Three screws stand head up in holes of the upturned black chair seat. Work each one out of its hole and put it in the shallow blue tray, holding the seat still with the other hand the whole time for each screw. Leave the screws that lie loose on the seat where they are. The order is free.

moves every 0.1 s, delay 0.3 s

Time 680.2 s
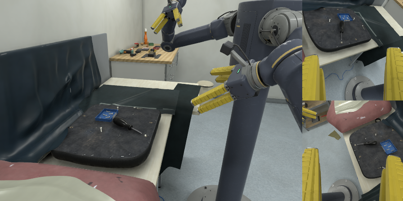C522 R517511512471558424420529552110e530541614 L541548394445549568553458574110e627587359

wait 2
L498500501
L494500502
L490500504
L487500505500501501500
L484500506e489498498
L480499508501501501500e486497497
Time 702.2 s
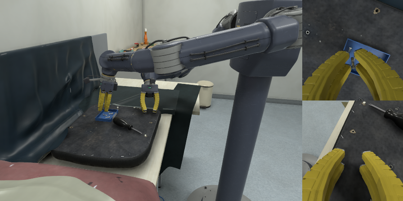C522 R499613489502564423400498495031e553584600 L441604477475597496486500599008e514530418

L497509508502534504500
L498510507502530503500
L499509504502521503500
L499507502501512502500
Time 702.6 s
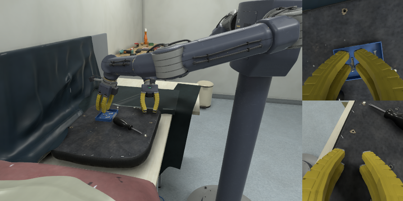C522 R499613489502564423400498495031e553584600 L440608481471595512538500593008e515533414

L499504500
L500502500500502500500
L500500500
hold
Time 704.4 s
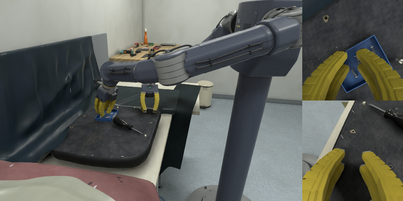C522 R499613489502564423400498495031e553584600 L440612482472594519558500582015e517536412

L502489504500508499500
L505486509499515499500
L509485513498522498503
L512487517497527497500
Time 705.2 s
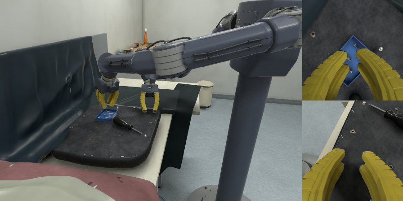C522 R499613489502564423400498495031e553584600 L445603489485596525586500551015e514528415

L515501520496529499500
L514504518497527499500
L512507516497524499500
L508508512498517500500
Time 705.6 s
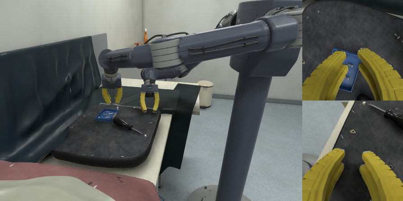C522 R499613489502564423400498495031e553584600 L452602498497597524600501509019e512525423

L504507507499510500500
L502505502
L500502501500501500500
L500500500
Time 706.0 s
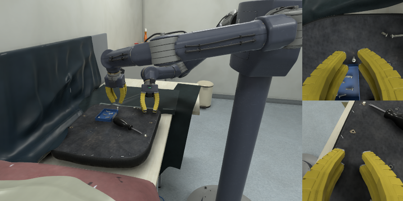C522 R499613489502564423400498495031e553584600 L456604503503598521599500483019e512525430

hold
L499501500
L499507500
L500514500
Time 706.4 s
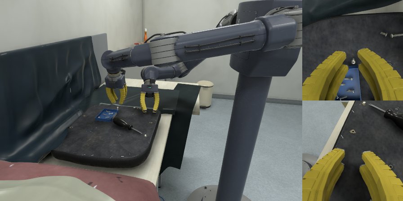C522 R499613489502564423400498495031e553584600 L456605503504598521598500481019e512526431

L500518500
L500519500
L500516499
L500511499
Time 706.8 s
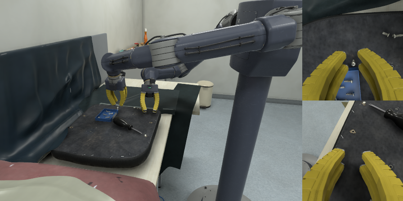C522 R499613489502564423400498495031e553584600 L456610503504598521598500481019e513529432

L499507499
L499504500500500500480
L500502500
hold
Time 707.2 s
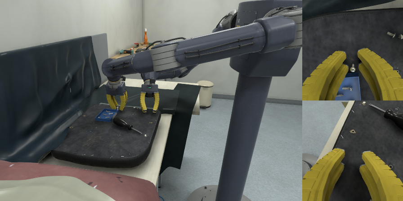C522 R499613489502564423400498495031e553584600 L456615503504598521598500481019e513532433

hold
L499500500
hold
hold
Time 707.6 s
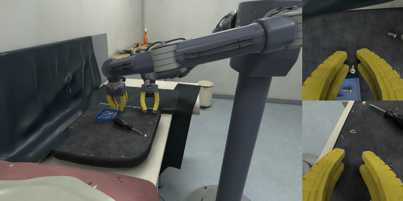C522 R499613489502564423400498495031e553584600 L456615503504598521598500481011e513532433

hold
hold
hold
hold
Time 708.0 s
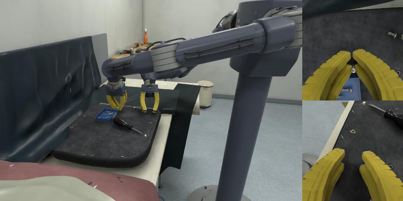C522 R499613489502564423400498495031e553584600 L456615503504598521598500481001e513532434

L500498500
L500494500
L499487500
L499484500
L500489500
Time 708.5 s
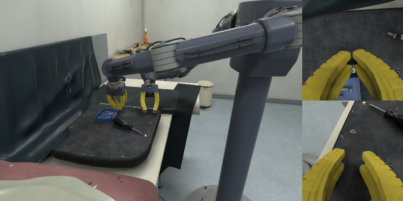C522 R499613489502564423400498495031e553584600 L456614503504598521598500481001e513532433

hold
L500500500
hold
L499499500
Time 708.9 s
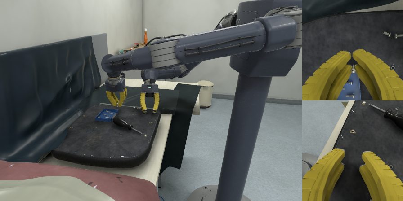C522 R499613489502564423400498495031e553584600 L456609503504598521598500481001e512529432

L498497498501499500500
L496494494503497500500
L491491486509492499500
L486489479514488498500
L482494474518484499500
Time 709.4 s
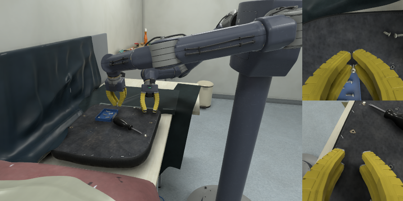C522 R499613489502564423400498495031e553584600 L456608502504598522598500482001e512528431

L481500474520483500500
L484508476518484501500
L488511482514488501500
L493511490508492501500
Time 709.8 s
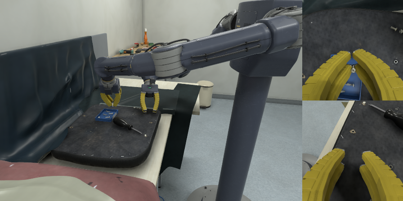C522 R499613489502564423400498495031e553584600 L448605492498589545600500505001e516535413

L497508496504496501500
L499505499
hold
hold
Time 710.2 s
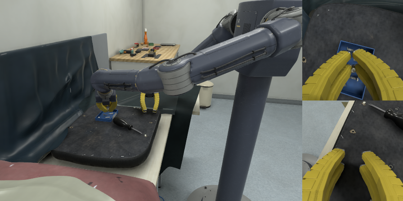C522 R499613489502564423400498495031e553584600 L445609487490582556598500517001e520542406

hold
L500501502
L501503503
hold
L500502500500500500510
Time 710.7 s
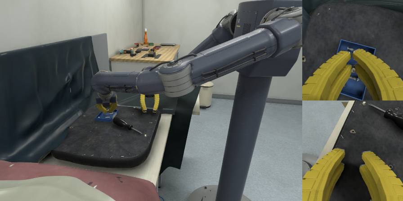C522 R499613489502564423400498495031e553584600 L445610487490582556598500518001e521543406

L499501500500500500508
hold
L500501500
hold
